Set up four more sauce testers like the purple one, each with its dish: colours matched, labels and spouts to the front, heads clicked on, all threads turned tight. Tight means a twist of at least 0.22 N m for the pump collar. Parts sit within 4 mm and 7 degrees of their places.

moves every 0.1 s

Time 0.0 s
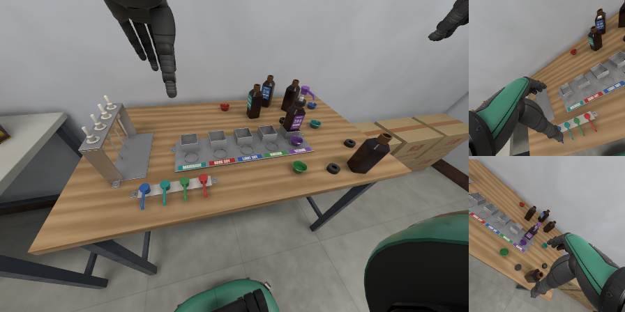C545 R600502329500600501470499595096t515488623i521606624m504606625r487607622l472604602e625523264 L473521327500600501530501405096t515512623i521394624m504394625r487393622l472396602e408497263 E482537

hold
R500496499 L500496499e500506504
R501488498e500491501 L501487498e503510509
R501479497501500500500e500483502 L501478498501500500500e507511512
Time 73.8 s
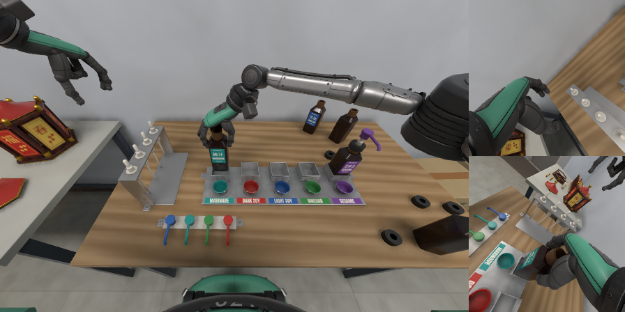C547 R488579345501600502400501502053t515514624i523581625m507581625r490543556l478541551e582526299 L409540352499600501479501402067t515494625i524413625m506412625r490460566l479461560e377524255 E500541

R497506497
hold
R500498499
hold
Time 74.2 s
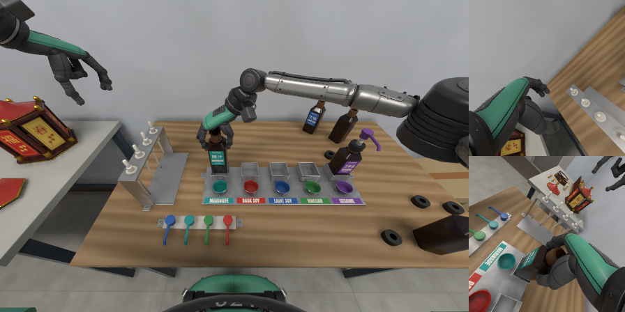C547 R487580344500600502400500501053t515514624i523581625m507581625r490543556l478541551e581527300 L409540352499600501479501402067t515494625i524413625m506412625r490460566l479461560e377524255 E500541

hold
hold
R501504502500499502500
R502509503499497503500
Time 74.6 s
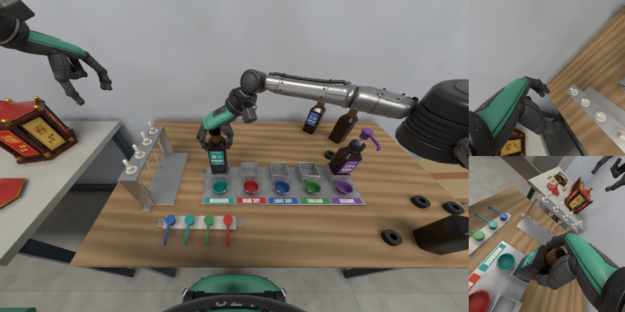C547 R488582345499600501400499500053t515514624i523581625m507581625r490543556l478541551e581528300 L409540352499600501479501402067t515494625i524413625m506412625r490460566l479461560e377524255 E500541

R502512503
R500510501
R499505500
R500502499
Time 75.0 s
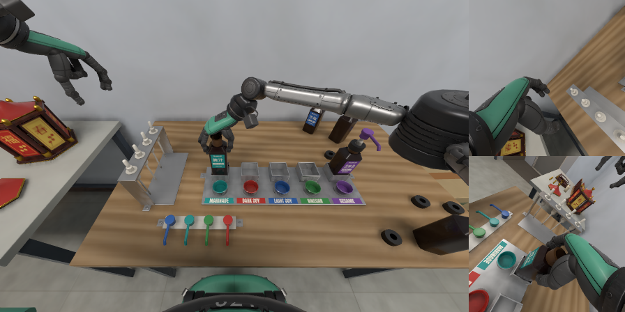C547 R488586345498600501400498498053t515513624i523581625m507581626r490543556l478541551e580531300 L409540352499600501479501402067t515494625i524413625m506412625r490460566l479461560e377524255 E500541

hold
hold
hold
R500505500
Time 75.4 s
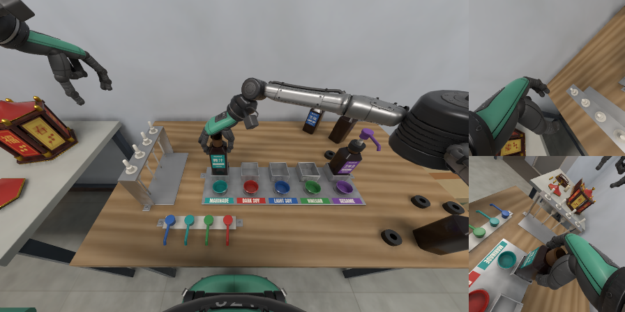C547 R488586345498600501400498498053t515513624i523581625m507581626r490543556l478541551e580531300 L409540352499600501479501402067t515494625i524413625m506412625r490460566l479461560e377524255 E500541

R500513500
R500518499e499506500
R500516500
R500510500
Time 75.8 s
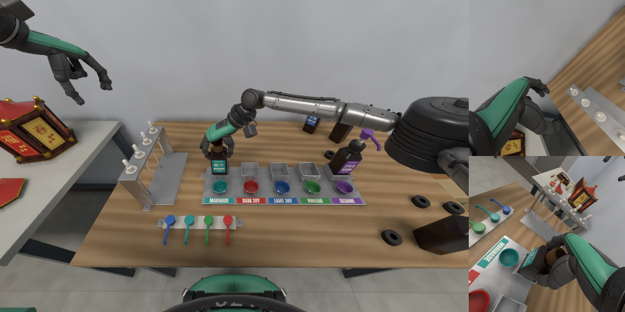C547 R488593345498600501400498498053t515513624i523581625m507581626r490543556l478541551e580534300 L409540352499600501479501402067t515494625i524413625m506412625r490460566l479461560e377524255 E500541

hold
hold
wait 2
R500501499t500512499i500494500m500493499
Rt499500500i500499500m500499500
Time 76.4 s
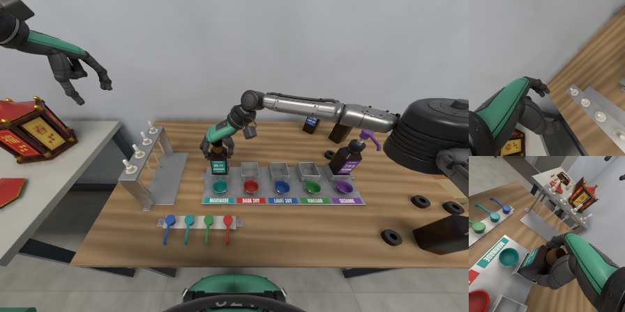C547 R488593345498600501400498498054t515513624i524581626m507581626r490543556l478541551e580534300 L409540352499600501479501402067t515494625i524413625m506412625r490460566l479461560e377524255 E500541

Rt500499500i500501500m500501500
R501501500t500499500i500502500m500502500
Rt500499500i500502500m500502500
Rt500498500i500503500m500503500
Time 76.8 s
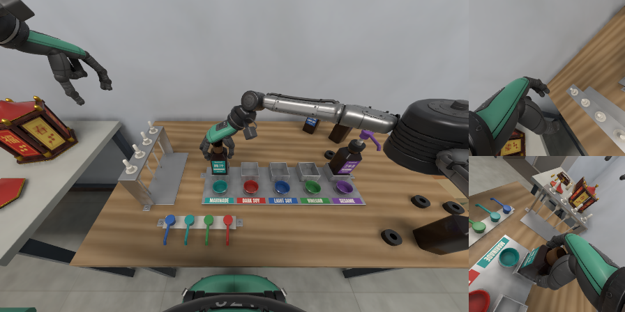C547 R488594345498600501400498498058t515511624i524584626m507584626r490543556l478541551e580534300 L409540352499600501479501402067t515494625i524413625m506412625r490460566l479461560e377524255 E500541

Rt500492500i500508500m500508500r500498503l500499502
Rt500491500r500497504l500498505
Rt500494500r500498507
hold
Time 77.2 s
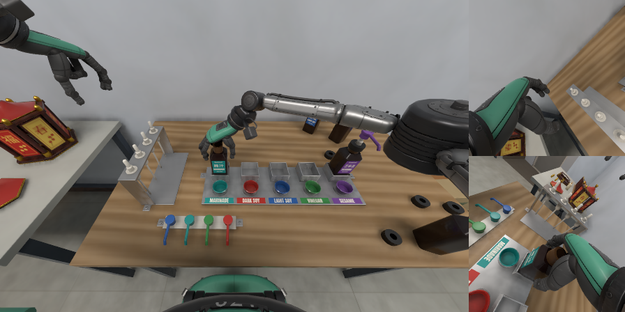C547 R488594345498600501400498498074t515502625i524591626m507591626r490540562l478539556e580535300 L409539352499600501479501402067t515494625i524413625m506412625r490460566l479461560e377524255 E500541

R500496500r500500504l501500502
R500490500
R500480500r500500502l500500502
R500469500r500500502l500500502
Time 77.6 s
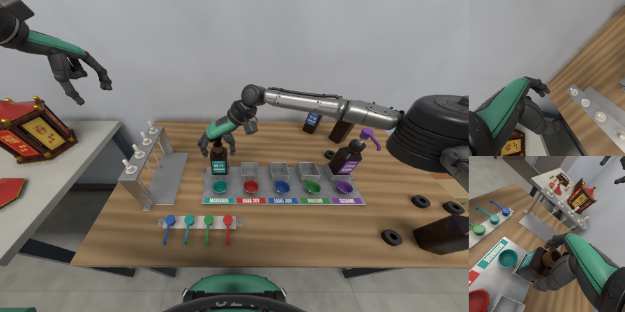C547 R488588345498600501400498498074t515502625i524591626m507591626r490540565l478539558e580533300 L409540352499600501479501402067t515494625i524413625m506412625r490460566l479461560e377524255 E500541

R500463500e502481500
R500461500
R500466499
R500474500
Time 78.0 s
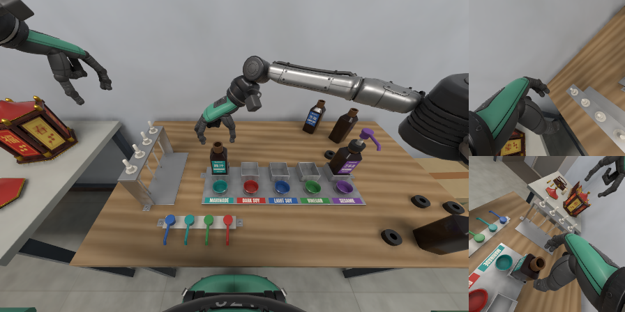C547 R488574345498600501400498498074t515502625i524591626m507591626r490540566l478539559e581526300 L409539352499600501479501402067t515494625i524413625m506412625r490460566l479461560e377524255 E500541

R500485500500500500500
R500493500
hold
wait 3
R499500499
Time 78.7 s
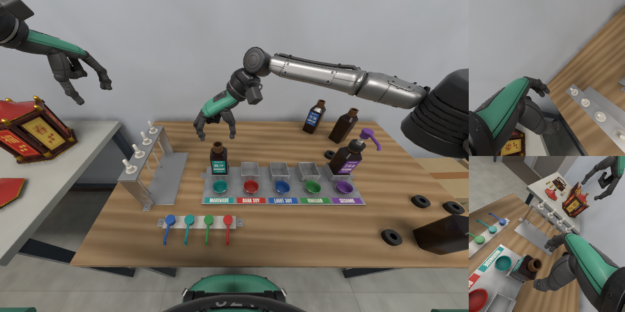C547 R488571345498600501400498498074t515502625i524591626m507591626r490540566l478539559e581525299 L409539352499600501479501402067t515494625i524413625m506412625r490460566l479461560e377524255 E500541

hold
hold
R500500500
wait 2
B499499502
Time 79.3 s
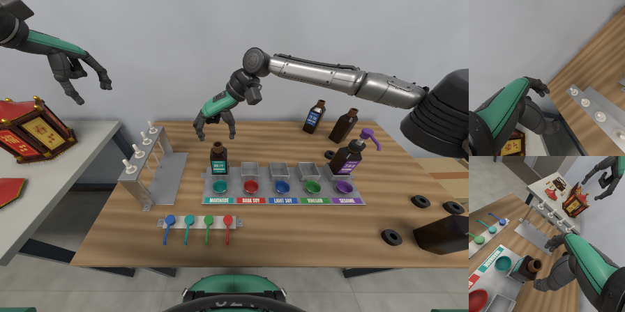C547 R488571345498600501400498498074t515502625i524591626m507591626r490540566l478539559e581525299 L409539352499600501479501402067t515494625i524413625m506412625r490460566l479461560e377524255 E500541

B497494508
B494486517
B490478526
B487471534
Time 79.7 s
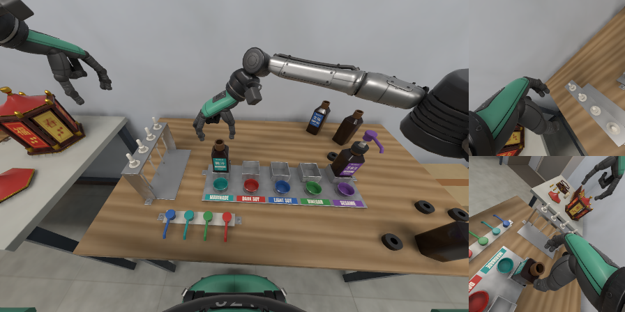C547 R488571345498600501400498498074t515502625i524591626m507591626r490540566l478539559e581525299 L409540352500600501479501402067t515494625i524413625m506412625r490460566l479461560e377524256 E500541

B484465542
B482460549
B480455555
B479451560
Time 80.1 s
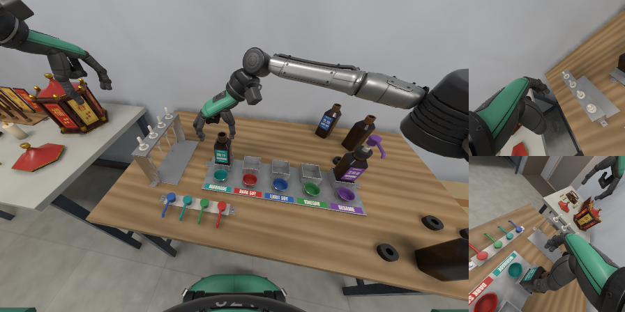C547 R488571345498600501400498498074t515502625i524591626m507591626r490540566l478539559e580525299 L409540352500600501479501402067t515494625i524413625m506412625r490460566l479461560e376524259 E500541

B478447564
B478445566
B477444567
B477445566
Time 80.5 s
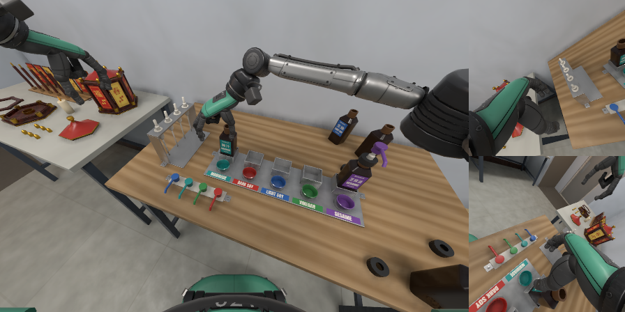C547 R488571345498600501400498498074t515502625i524591626m507591626r490540566l478539559e580525299 L409539352499600501479501402067t515494625i524413625m506412625r490460566l479461560e375524259 E500541

B477447565
B479449562
B480453558
B482457552
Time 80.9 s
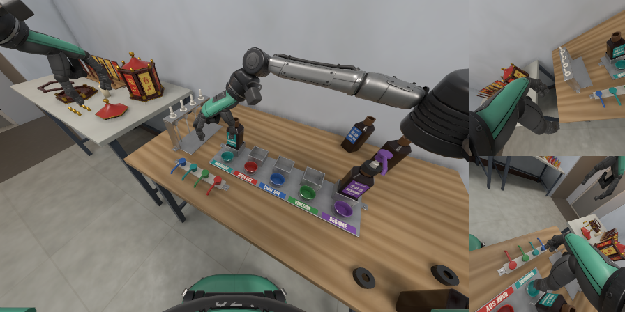C547 R488571345498600501400498498074t515502625i524591626m507591626r490540566l478539559e580525299 L409539352499600501479501402067t515494625i524413625m506412625r490460566l479461560e375524259 E500541

B483463545
B486469538
B489476530
B492483521
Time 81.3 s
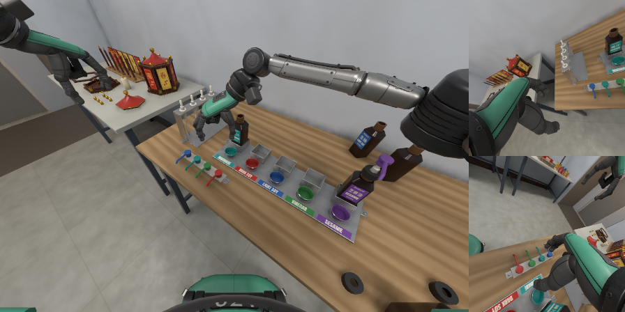C547 R488571345498600501400498498074t515502625i524591626m507591626r490540566l478539559e580525300 L409539352499600501479501402067t515494625i524413625m506412625r490460566l479461560e376524257 E500541

B495490512
hold
hold
hold
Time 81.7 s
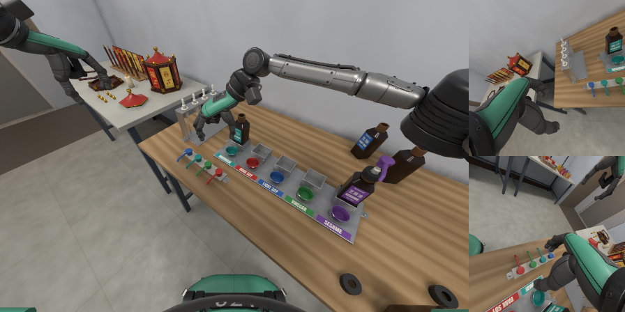C547 R488571345498600501400498498074t515502625i524591626m507591626r490540566l478539559e581525299 L409539352499600501479501402067t515494625i524413625m506412625r490460566l479461560e377524255 E500541

hold
hold
hold
hold
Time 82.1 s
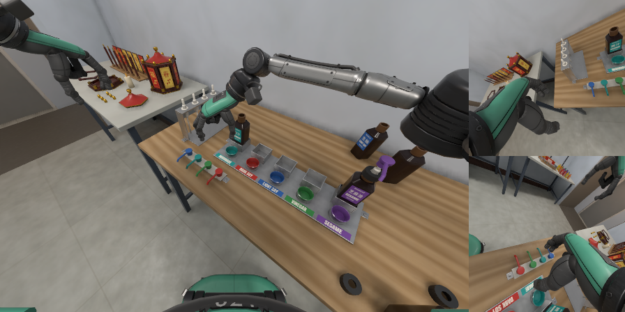C547 R488571345498600501400498498074t515502625i524591626m507591626r490540566l478539559e580525300 L409539352499600501479501402067t515494625i524413625m506412625r490460566l479461560e377524255 E500541

hold
R508497501500505500500
R518494503500510500500
R533494506500518500500
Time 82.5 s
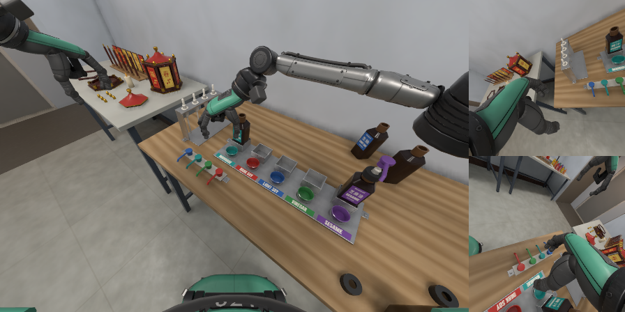C547 R492570346498600501400498507074t515502625i524591626m507591626r490540566l478539559e584524298 L409539352500600501479501402067t515494625i524413625m506412625r490460566l479461560e377524255 E500541

R544496508500524500500
R553497509500529500500e543487474
R555498509500531500500e540487472
R555498510500531500500e536489471
